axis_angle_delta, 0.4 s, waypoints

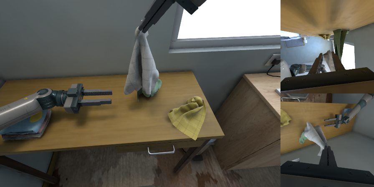R 542 -51 1247, 39 46 -80, 15 82 55, 2. L 521 98 963, -1 -100 -4, 100 -1 -1, 39. Base. Head -5 49. Camera 133 -6 1420, 65 -5 -75, -8 -100 0

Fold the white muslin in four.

right position: 0.0 0.0 0.0; rotation: 0.55 -0.78 -0.30 0.1; gripper: 0.1
left position: 0.0 0.0 0.0; rotation: 0.91 -0.39 0.12 0.7
base: 0.0 0.0 0.0
head: -0.1 0.0
